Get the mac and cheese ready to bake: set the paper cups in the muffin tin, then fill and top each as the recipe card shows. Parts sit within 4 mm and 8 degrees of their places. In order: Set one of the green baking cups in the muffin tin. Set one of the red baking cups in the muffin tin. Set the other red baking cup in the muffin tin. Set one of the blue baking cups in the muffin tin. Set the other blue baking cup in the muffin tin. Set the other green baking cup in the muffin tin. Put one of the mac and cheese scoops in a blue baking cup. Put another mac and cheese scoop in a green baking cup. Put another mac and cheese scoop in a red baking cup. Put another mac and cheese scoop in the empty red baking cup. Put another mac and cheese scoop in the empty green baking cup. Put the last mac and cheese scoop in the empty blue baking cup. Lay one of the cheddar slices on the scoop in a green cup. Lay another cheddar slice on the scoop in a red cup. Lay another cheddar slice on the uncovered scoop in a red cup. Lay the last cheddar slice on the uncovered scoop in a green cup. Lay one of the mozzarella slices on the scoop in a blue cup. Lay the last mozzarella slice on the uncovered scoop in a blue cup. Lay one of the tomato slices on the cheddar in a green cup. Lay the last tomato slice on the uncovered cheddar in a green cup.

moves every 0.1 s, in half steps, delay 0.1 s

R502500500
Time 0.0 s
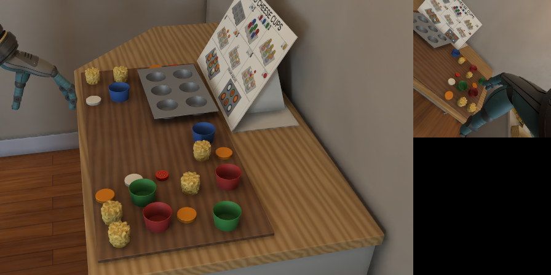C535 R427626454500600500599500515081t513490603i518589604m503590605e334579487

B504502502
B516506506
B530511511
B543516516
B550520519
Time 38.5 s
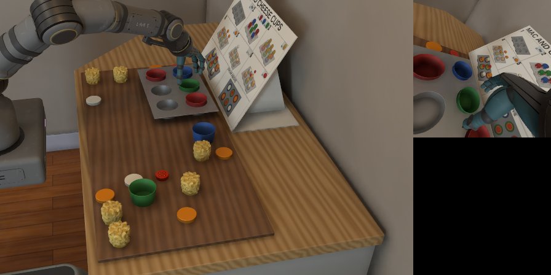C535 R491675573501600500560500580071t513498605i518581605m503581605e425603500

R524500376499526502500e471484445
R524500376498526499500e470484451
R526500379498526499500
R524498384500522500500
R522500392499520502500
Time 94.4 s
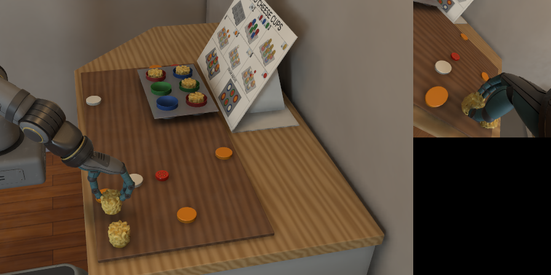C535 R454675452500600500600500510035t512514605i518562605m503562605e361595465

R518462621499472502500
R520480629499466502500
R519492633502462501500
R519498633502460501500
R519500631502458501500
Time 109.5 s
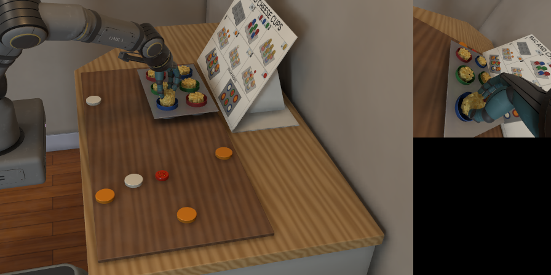C535 R477676555500600500546501589035t513514605i518562605m503561605e414598482

R501514498t500499500i500501500m500501500
R500506500i500501500m500501500
Rt500498500i500502500m500502500
Rt500497500i500503500m500503500
Rt500495500i500505500m500506500
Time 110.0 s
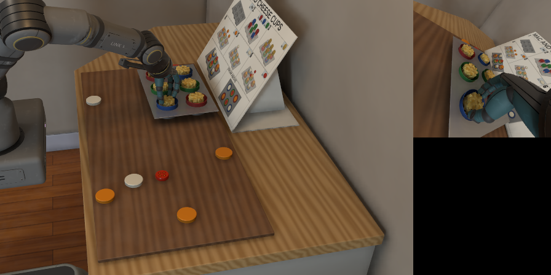C535 R476680555500600499546500589038t512512605i518563605m503562605e415599482

Rt501498500i500505500
Rm500504500
hold
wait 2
R506482493
R515468481502504501500
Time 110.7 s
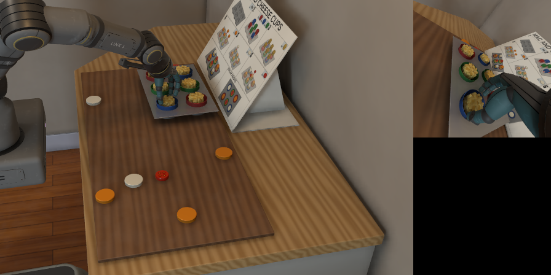C535 R476680555500600500546500589047t513509605i518569605m503569606e415599482

R538464450502512501500e490504475
R562474421500520500500t500498500i500503500m500502500e494510469
R578486401500528500500t500496500i500504500m500504500
R584494394500534500500
R584498392500536500500i500502500
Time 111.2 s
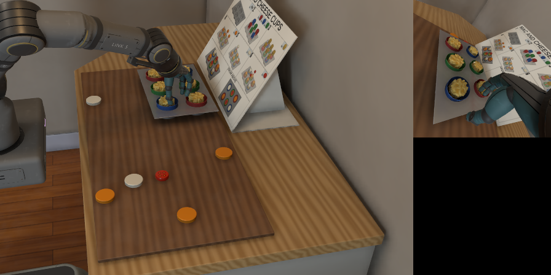C535 R486674543500600500555500583051t513508605i518571605m503571606e413600478

R584500394500538500500
R581502397498536499500
R577504403498532499500
R568510415498526499500
R559520427501520498500
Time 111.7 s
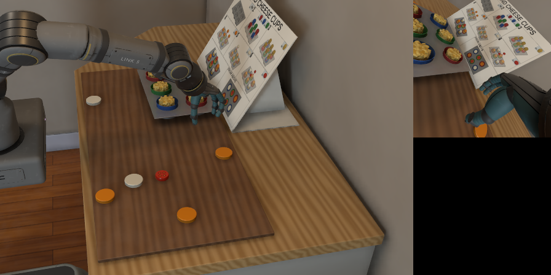C535 R504674520499600500576500565055t513505605i518573605m503573605e416604475

R545528446501514498500
R531534461
R518532478
R509526488
R503516497
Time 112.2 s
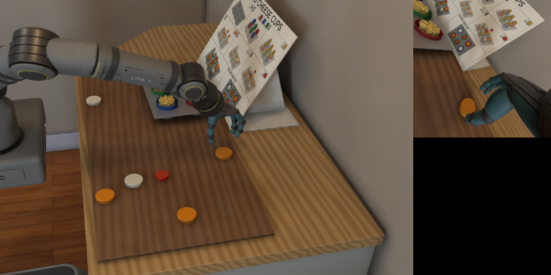C535 R513679508500600501582500557055t513505605i518573605m503573605e420611474

hold
hold
hold
R500516500
R500532500
